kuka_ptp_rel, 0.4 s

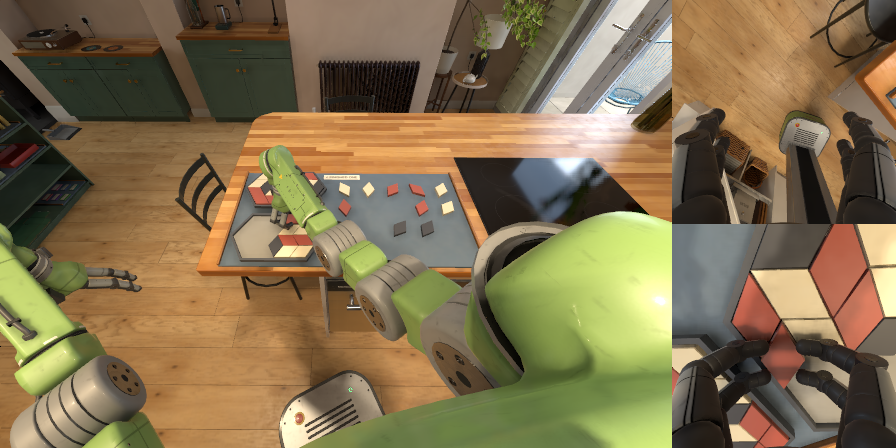R joints -9 42 12 47 136 125 20, 654 -109 32, 1 0 -100, -57 82 0, 26, tips 19 -22 131, 18 20 131, -18 20 131, -18 -22 131. L joints 23 0 83 33 67 -156 151, 508 382 153, 0 0 -100, 29 -96 0, 126, tips 18 74 147, 18 -74 147, -18 -74 147, -18 74 147. Torso joints 801. Base. Head -25 53. Camera 103 -30 710, 55 -25 -80, -42 -91 0

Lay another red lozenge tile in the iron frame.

R: PTP_REL {A1 0.11, A2 -0.63, A3 2.26, A4 0.58, A5 -2.34, A6 3.65, A7 -1.92}
R: GRIP(37.8)
R: SET_thumb({thumb_x 0.0, thumb_y -7.0, thumb_z 0.0})
R: SET_index({index_x 0.0, index_y 9.5, index_z 0.1})
R: SET_middle({middle_x 0.0, middle_y 9.5, middle_z 0.1})
R: SET_ring({ring_x 0.0, ring_y -8.6, ring_z 0.2})
